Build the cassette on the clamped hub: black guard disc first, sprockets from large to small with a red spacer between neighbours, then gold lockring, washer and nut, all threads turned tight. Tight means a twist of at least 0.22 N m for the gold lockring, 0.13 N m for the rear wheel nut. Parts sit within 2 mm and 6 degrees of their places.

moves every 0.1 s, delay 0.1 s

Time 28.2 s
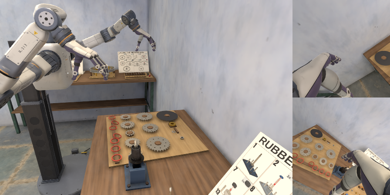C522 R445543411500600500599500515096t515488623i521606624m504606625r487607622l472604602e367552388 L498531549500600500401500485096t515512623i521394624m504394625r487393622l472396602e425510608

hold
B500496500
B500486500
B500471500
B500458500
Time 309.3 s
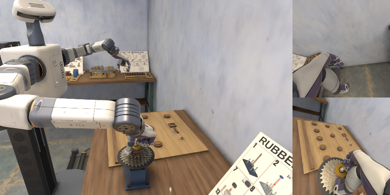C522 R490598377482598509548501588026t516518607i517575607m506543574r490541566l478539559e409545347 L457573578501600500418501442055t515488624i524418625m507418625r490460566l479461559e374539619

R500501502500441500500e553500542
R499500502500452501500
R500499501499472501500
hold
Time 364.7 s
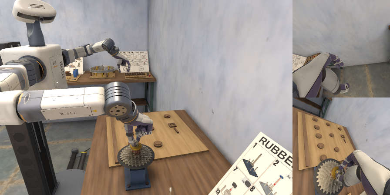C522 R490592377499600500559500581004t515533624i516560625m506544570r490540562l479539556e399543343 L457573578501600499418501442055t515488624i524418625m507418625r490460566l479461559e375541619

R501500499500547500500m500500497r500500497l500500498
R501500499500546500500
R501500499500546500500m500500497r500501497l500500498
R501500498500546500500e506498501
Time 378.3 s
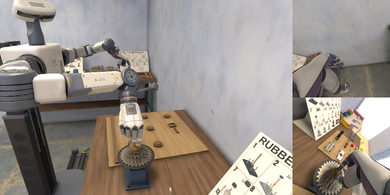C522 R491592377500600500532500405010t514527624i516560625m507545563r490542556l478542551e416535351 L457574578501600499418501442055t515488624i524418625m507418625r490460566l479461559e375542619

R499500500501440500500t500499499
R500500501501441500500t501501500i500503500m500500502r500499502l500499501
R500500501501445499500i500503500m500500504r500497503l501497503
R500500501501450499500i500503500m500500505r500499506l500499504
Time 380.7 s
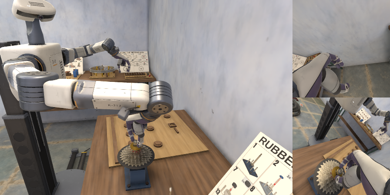C522 R490592377500600501443499582013t514527624i515567625m506543574r490540566l478539559e428538359 L457573578501600499418501442055t515488624i524418625m507418625r490460566l479461559e375541619

R499500499500547500500t500505500i500491500
R500499500500547500500t500499500i500496500
R500499500501539500500t501503499
R501499500501531500500t501507498i501495498m500500498r500501498l501501499
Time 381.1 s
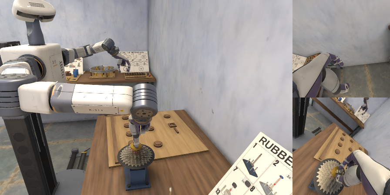C522 R490592378499600500493500600007t515531625i515561626m506544574r490540566l478539559e416538350 L457573578501600499418501442055t515488624i524418625m507418625r490460566l479461559e375542619

R502500499500536500500t501512497i501491497m500500497r500500497l501500497
R501500500500546500500t501509498i501492497
R500499499500551499500t500505499i500496499m500500497r500500497l500500497
R501500499500550499500t500503499i500498499m500500497r500500497l500500498
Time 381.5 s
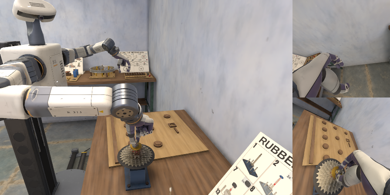C522 R490592378499600500544501590005t515532624i516560625m506544572r491540563l479539557e403539344 L457573578501600499418501442055t515488624i524418625m507418625r490460566l479461559e375542619

R501500500500547500500i500496499m500500497l500501498
R501500500500545500500t500505499i501495498m500500497r499501497l500501498
R501500500500545500500t501507498i501494498m500500497
R501500499500545500500t501509498i501493498m500500497r500501497l500501498
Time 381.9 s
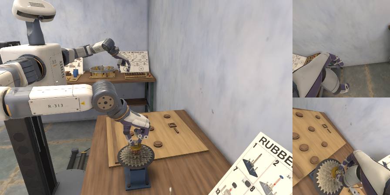C522 R490592377499600500590501544006t515531624i516560625m506544569r490540560l479540554e392540341 L457573578501600499418501442055t515488624i524418625m507418625r490460566l479461559e375542619

R501500499500545500500t502510497i501492497m500500497l500501498
R501500499500548500500m500500497r500501498e515494504 Le500500501
R501500499500553500500t502511497i502491497m500500497l500501498
R501500499500556500500m500501498r499501499e535490513
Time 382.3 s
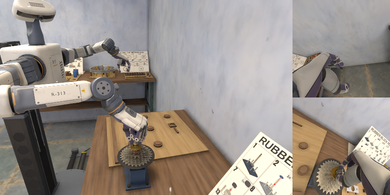C522 R490592377499600501599501483005t515532624i516559625m506544565r490541558l478541552e393540341 L457573578501600499418501442055t515488624i524418625m507418625r490460566l479461559e375542619

R501500499499557501500i501491498r500501499
R501499499499557501500
R501500499499558501500e549491527
R500500499499558501500
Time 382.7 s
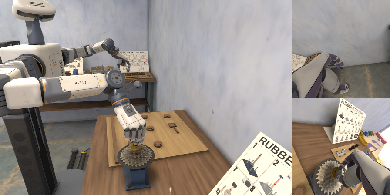C522 R490592377500600501560501420006t514531624i516559625m507545563r490542556l478542551e408537346 L457573578501600499418501442055t515488624i524418625m507418625r490460566l479461559e375542619

R500500499499558502500
R500500499500546502500e533499525
R500500499500525502500
hold
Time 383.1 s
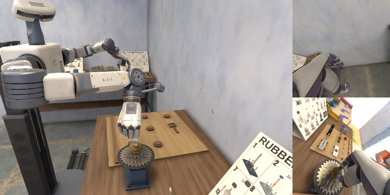C522 R490592377501600501490501401006t513531624i516559625m507545563r490542556l478542551e424535356 L457573578501600499418501442055t515488624i524418625m507418625r490460566l479461559e375542619

Rt504513497i501492497r499501499
hold
R500500499500498501500t503510498i501494498
R500500499500489501500t501503499i500498499r501500500
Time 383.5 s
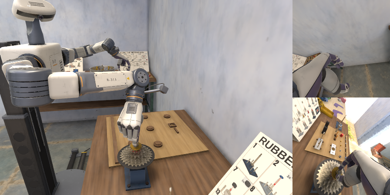C522 R490592377500600501483501401006t514531624i516559625m507545563r490543556l478542551e425535357 L457573578501600499418501442055t515488624i524418625m507418625r490460566l479461559e375542619

R501500499500476500500t500499500i500501500
R501500499501460500500t500497500i500503500
R500500499501448500500t500495499i500505500r500499500
R500501500500441500500
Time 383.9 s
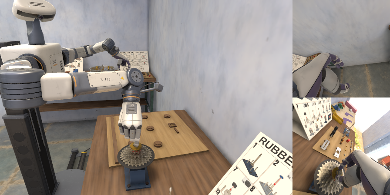C522 R490592377500600501513501401009t514529625i516560625m507545563r491543556l478542551e420535353 L457573578501600499418501442055t515488624i524418625m507418625r490460566l479461559e375542619

R500500501500440500500
R500500501500439500500t499499500
R499500501501440499500t500501500i499502500m500498503r500498502l500499503
R499500500501444499500m500499504r500499506
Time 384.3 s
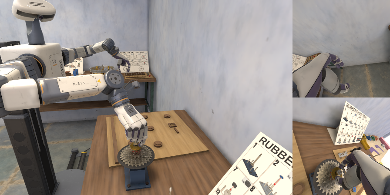C522 R490592377499600500580501441014t514525624i516564625m507545563r491542556l478542551e402538344 L457573578501600499418501442055t515488624i524418625m507418625r490460566l479461559e375542619

R500500500501449499500m500499508r500499505l501498506
R501500500501453499500t501501501r500500504l500499503
R501501500501455499500m500500503
R500500500501456499500m500500502r499500502l500500502
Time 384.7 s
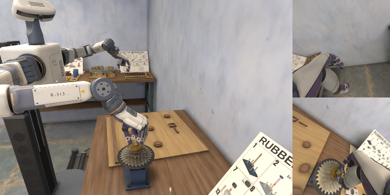C522 R490592377499600500600501508014t514526624i515566625m507543570r491541561l478540556e391540340 L457573578501600499418501442055t515488624i524418625m507418625r490460566l479461559e375542619

R500499500501457499500m500500502
R500500500501455500500r500500502
R500500501501453500500m499500502r500500502l500500502
R500500501501448500500m499500502r500500502
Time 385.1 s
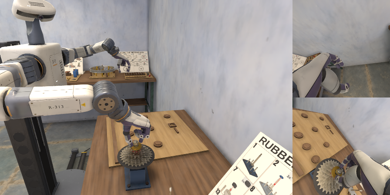C522 R490592377499600500578501563013t515527625i515566625m507543572r490541563l478540558e394540341 L457573578501600499418501442055t515488624i524418625m507418625r490460566l479461559e375542619

R500500501501443499500r500500502e544491519 Le500500501
R500500501500440499500l501500501
R500499500500439499500l501499501
R498501500500439500500e553498535
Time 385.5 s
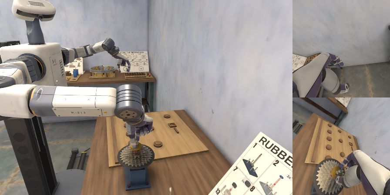C522 R490592377500600501514499599013t515527625i515566625m506543574r490541566l478540559e410538347 L457573578501600499418501442055t515488624i524418625m507418625r490460566l479461559e375542619

R499501500500444501500 Le500497501
R500499500499463501500
R500499500499483501500
hold
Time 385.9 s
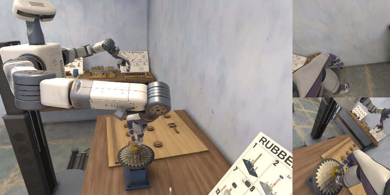C522 R490592378500600502445498584013t515527625i515566625m506543574r490541566l479539560e427537359 L457573578501600499418501442055t515488624i524418625m507418625r490460566l479461559e375541619

R499500498499500500500
hold
hold
R500500501500517500500t500506500i501491501
